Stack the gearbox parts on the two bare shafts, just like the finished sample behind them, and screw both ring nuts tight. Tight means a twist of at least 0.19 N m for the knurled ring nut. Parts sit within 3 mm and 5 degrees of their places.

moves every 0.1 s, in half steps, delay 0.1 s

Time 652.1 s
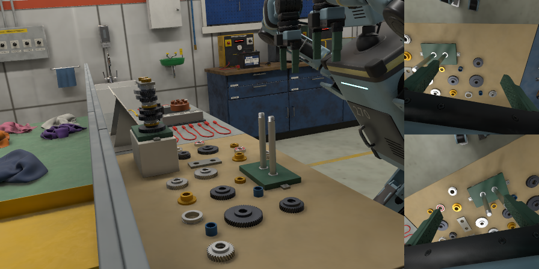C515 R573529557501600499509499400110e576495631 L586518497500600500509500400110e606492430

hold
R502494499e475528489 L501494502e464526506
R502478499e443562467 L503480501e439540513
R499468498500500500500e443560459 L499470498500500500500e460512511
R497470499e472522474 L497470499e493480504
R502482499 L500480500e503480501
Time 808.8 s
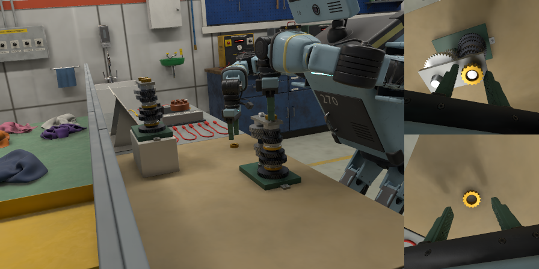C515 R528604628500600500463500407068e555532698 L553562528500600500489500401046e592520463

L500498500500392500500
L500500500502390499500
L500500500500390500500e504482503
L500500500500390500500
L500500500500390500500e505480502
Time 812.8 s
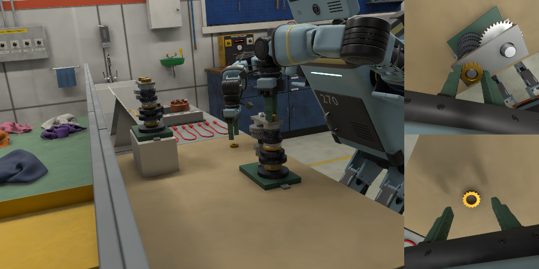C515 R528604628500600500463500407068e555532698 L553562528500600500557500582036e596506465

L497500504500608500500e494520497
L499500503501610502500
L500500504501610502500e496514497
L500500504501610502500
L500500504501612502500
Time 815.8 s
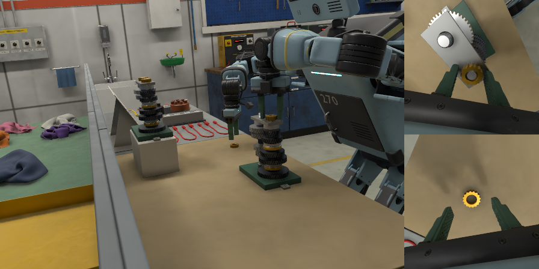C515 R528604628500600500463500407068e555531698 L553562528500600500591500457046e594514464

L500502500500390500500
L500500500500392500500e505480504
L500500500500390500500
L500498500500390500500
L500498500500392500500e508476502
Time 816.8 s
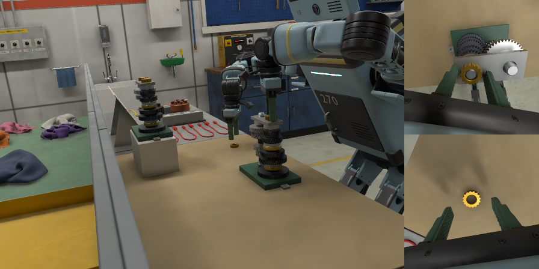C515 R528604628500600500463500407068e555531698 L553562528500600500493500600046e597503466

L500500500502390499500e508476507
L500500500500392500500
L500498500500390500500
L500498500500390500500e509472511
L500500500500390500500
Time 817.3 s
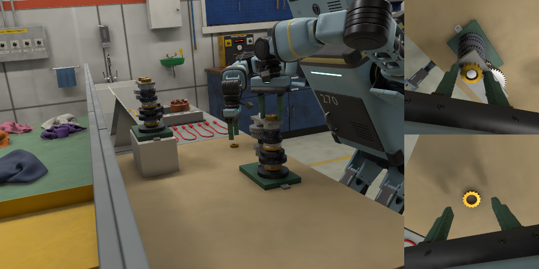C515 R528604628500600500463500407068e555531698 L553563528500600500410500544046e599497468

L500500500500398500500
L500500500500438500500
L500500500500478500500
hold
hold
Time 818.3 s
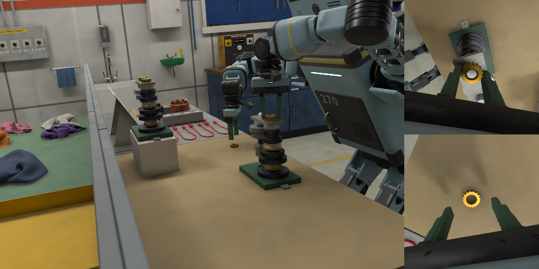C515 R528604628500600500463500407068e555532698 L553563528500600500405500531036e600494469

L500500500500608500500
L498500501500610500500e493520492
L498500501500610500500
L498500501500610500500
L498500501500610500500
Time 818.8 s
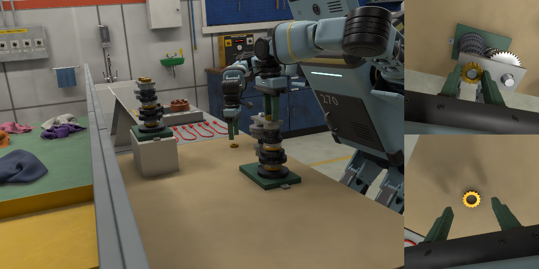C515 R528604628500600500463500407068e555532698 L553563528500600500477500597036e598501466

L498500501500610500500e492520498
L499500503500610500500
L497500504501610502500
L497500504501610502500e495518496
L497500504501610502500
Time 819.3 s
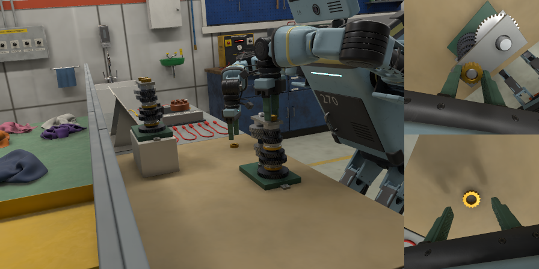C515 R528604628500600500463500407068e555532698 L553563528500600500573500568036e596508464

L499500503501610502500
L500500504501610502500
L500500504501608502500e496512500
L500500504501610502500
L500500504501612502500
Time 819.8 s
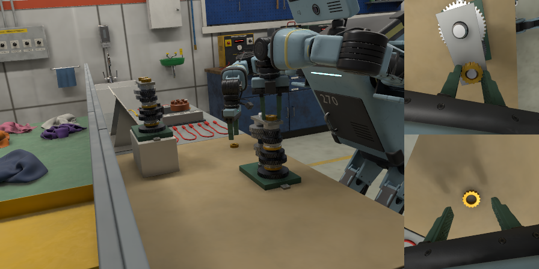C515 R528604628500600500463500407068e555532698 L553563528500600499596499472036e594513464

L500500504501610502500
L502500503501610502500e498516497
L502500503503610501500
L502500503502612499500
L502500503502610499500e496516497
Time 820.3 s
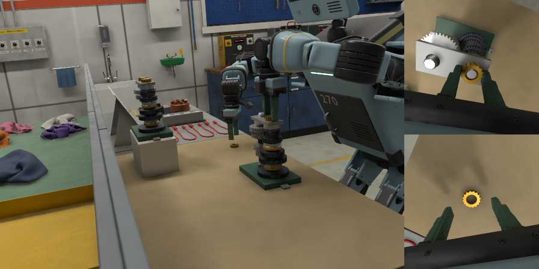C515 R528604628500600500463500407068e555532698 L553563528500600499525499403036e593517464

L502500503502610499500
L504500503502610499500
L504500503502602499500e499510498
L503500501502564499500
hold
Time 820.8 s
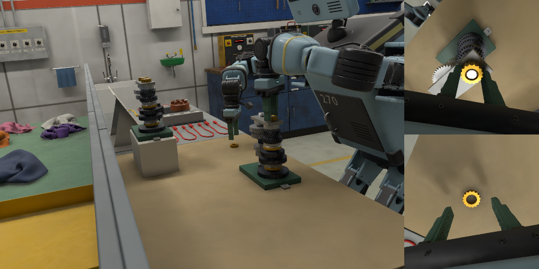C515 R528604628500600500463500407068e555532698 L553563528500600500434500425036e592521464

hold
hold
L503500501502476499510
L503500501502450499500
L503500501500422500500
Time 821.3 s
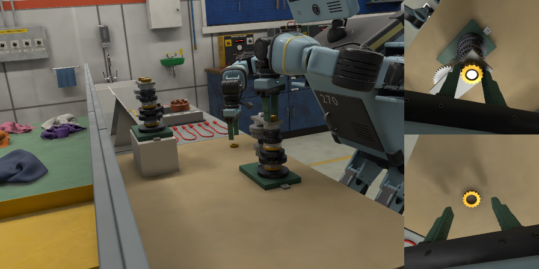C515 R528604628500600500463500407068e555532698 L553563528500600500440500420045e592521464

L500500500500400500500e501484502
L498500501502392499500
L500500500502390499500
L500500500500392500500e504484500
L500500500500392500500
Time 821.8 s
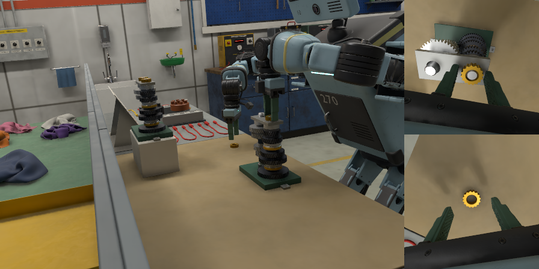C515 R528604628500600500463500407068e555531698 L553563528500600500530500405046e593519463

L500500500502390499500e504482503
L500500500502388499500
L500500500500390500500
L500502500500390500500e507478501
L500498500500392500500
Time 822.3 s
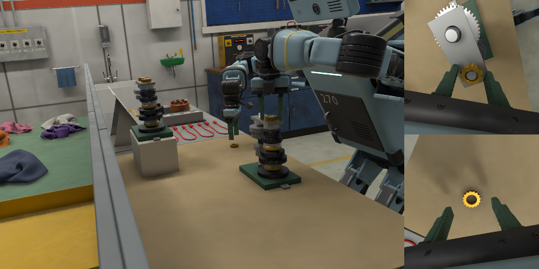C515 R528604628500600500463500407068e555531698 L553563528500600500597500478046e594514464

L500498500500392500500
L500500500500390500500
L500500500500390500500e506478503
L500500500500390500500
L500500500500392500500
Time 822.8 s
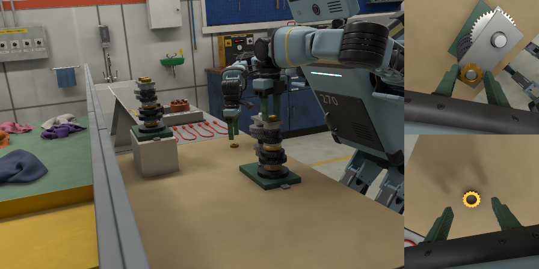C515 R528604628500600500463500407068e555532698 L553563528500600500569500573046e595508464

L500500500502390499500e506478506
L500500500500390500500
L500500500500390500500
L500500500500390500500
L500500500500390500500e508472510
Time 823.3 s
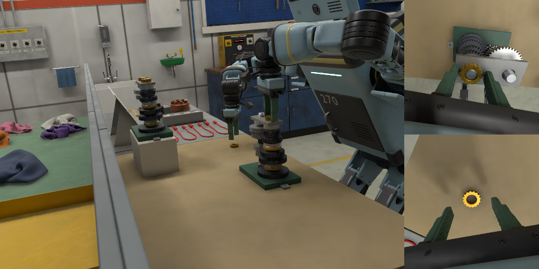C515 R528604628500600500463500407068e555532698 L553563528500600500472500596046e597503466

L500498500500390500500
L500498500500392500500
L500500500500392500500
L500500500500392500500e510470513
L500500500500398500500
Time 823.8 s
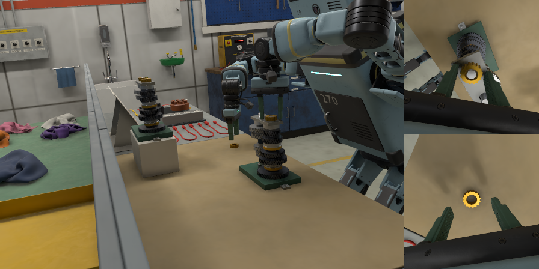C515 R528604628500600500463500407068e555531698 L553563528500600500403500525046e599496468

L500500500500436500500
hold
hold
hold
R500500500500500500479 L500500500500522500478
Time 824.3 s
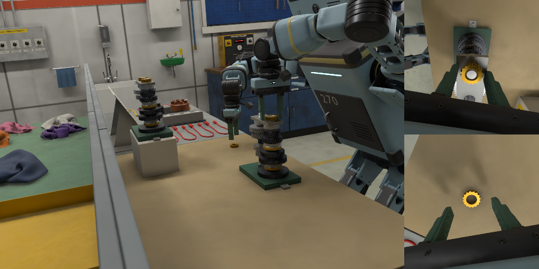C515 R528604628500600500463500407068e555531698 L553563528500600500401500486046e600492470

L500500500500548500500
L500500500500576500500
L500500500500598500500
L500500500500608500500e492524490
L500500500500608500500
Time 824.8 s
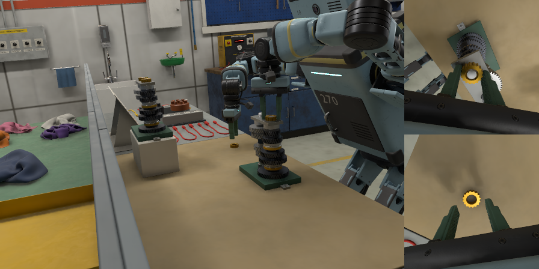C515 R528604628500600500463500407047e555531698 L553563528500600500412500548036e599497468

L498500501500606500500
L498500501500606500500e494518494
L498500501500608500500
L498500501500608500500
L498500501500608500500
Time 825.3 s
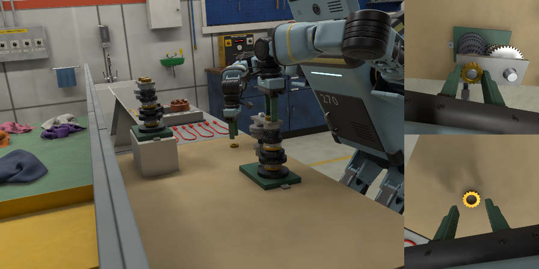C515 R528604628500600500463500407047e555531698 L553563528500600500495500600036e597503466

L499500503500608500500e494518497
L499500503501608502500
L499500503501608502500
L499500503500606500500
L499500503500608500500e496514497
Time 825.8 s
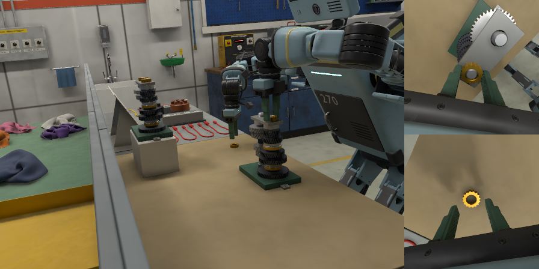C515 R528604628500600500463500407047e555531698 L553563528500600500582500557036e595509464

L500500504501608502500
L500500504501608502500
L500500504501608502500
L500500504501612502500e494516501
R500508500 L500500500500612500500
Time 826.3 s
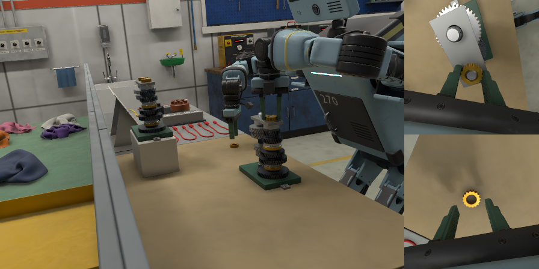C515 R528604628500600500463500407047e555532698 L553563528500600500592500462037e594514464

R498518501 L498500501501612502500
R498528501 L498500501500612500500e496514500
R497534499 L498500501499612503500
R500534500 L499502503501612502500
R500526500 L501502502500612500500e497512499
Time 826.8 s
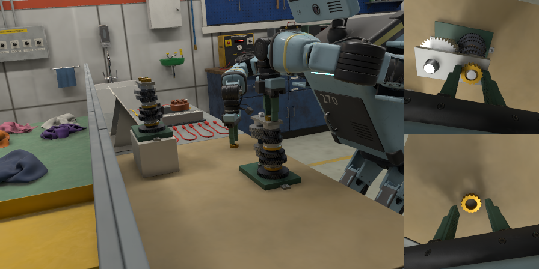C515 R528610628500600500463500407047e554533697 L553563528500600500515500401036e593518463

R500518500 L501502502500612500500
R500512500 L501500502500604500500
L499500503500568500500
hold
hold
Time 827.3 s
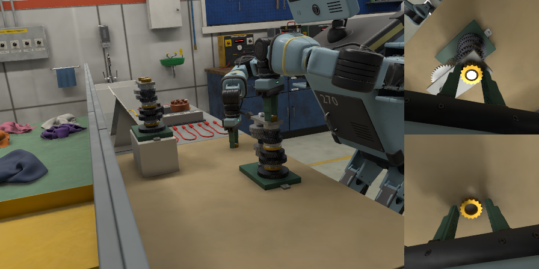C515 R528614628500600500462500407047e553535697 L553563528500600500440500420036e592522464

hold
R500500500500500500477 L501500502500504500524
hold
hold
hold
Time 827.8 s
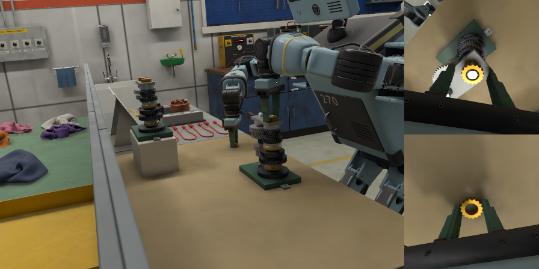C515 R528614628500600500462500407036e553535697 L553563528500600500439500421060e592522464

R500492500 L502492499
R500476500500498500500 L501478497502498499500
R501456490500492500500 L505474477500492500500
R506434469500486500500e487470484 L518482442500484500500e543490458
R510424444500478500500 L528496414500480500500e564502437
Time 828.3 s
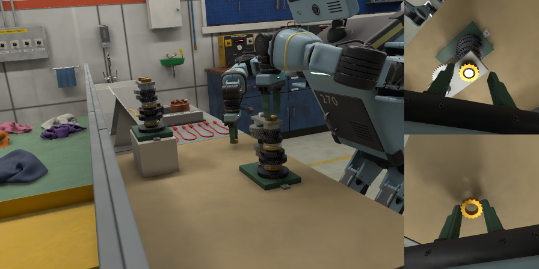C515 R528607627500600500466500406036e554534697 L554559525500600500442500418060e593520463

R513428424502474499500 L532510400500478500500e573512437
R514434417502472499500 L531518398500476500500e580522438
R514438414500470500500 L530520401500476500500e580520446
R515440412500468500500 L530522401500478500500e585522451
R514442410500470500500 L532524400500478500500e585516460
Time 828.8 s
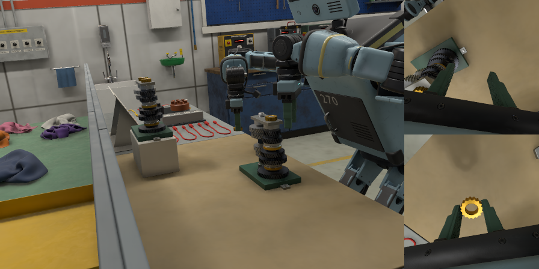C515 R532588605500600500492500400036e543524683 L562562498500600500461500408060e613524446

R516444409500470500500 L530526406499480498500
R516444409500470500500 L526526419499482498500
R516446409500468500500 L518526442500486500500
R514446410500468500500 L510520469498490501500
R515446407500470500500e493466408 L503514489
